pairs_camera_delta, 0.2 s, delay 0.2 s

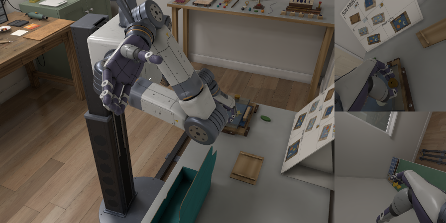R -63 -56 578, 39 50 -78, -76 65 4, 96, tips 15 -12 123, 21 106 124, 4 106 125, -13 107 122, -28 104 102. L 263 34 1441, 3 81 58, -99 -6 14, 26, tips 15 -26 124, 24 -67 125, 6 -66 126, -10 -40 66, -21 -39 59. Base. Camera 940, -3 -81 -59

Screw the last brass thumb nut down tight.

R: position x=+0 y=+0 z=+0 | L: position x=-1 y=+0 z=+0 rotation rx=+0.3 ry=-8.4 rz=-6.3 grip=-6 thumb thumb_x=+0 thumb_y=-4 thumb_z=-1 index index_x=+0 index_y=+3 index_z=-1 middle middle_x=+0 middle_y=+4 middle_z=-1 ring ring_x=+0 ring_y=+0 ring_z=+0 little little_x=+0 little_y=+0 little_z=-1 | base forward=+0 left=+0 turn_left=+0.0
